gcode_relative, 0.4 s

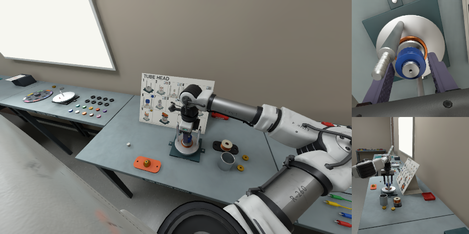R 579 158 97, 0 0 -100, 99 14 0, 49. Base. Camera 243 40 543, 65 35 -68, 47 -88 0

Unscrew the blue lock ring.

G91 G1 X2.5 Y-0.3 Z-0.5 A0.0 B0.1 C-37.0 S49.2
